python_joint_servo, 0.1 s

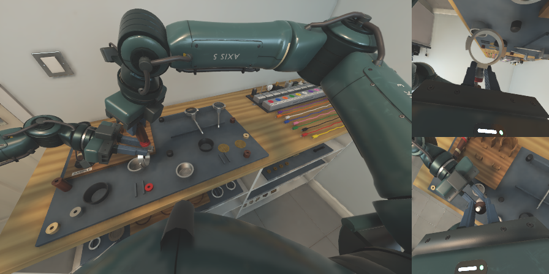R joints 107 10 -86 103 -91 70 40, 399 124 235, 29 41 -87, 84 -54 2, 23. L joints 84 70 -95 114 -34 46 103, 401 132 151, 0 -90 -43, 100 0 1, 20. Torso joints 386. Base. Camera 111 -11 457, 71 -10 -70, -14 -99 0
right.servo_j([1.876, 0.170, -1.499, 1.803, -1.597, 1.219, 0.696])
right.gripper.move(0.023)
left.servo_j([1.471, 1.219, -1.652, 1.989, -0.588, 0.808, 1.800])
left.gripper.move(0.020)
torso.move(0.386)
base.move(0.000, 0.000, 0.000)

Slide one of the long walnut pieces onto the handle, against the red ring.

right.servo_j([1.868, 0.168, -1.512, 1.812, -1.617, 1.211, 0.716])
right.gripper.move(0.039)
left.servo_j([1.471, 1.220, -1.651, 1.989, -0.586, 0.808, 1.798])
left.gripper.move(0.000)
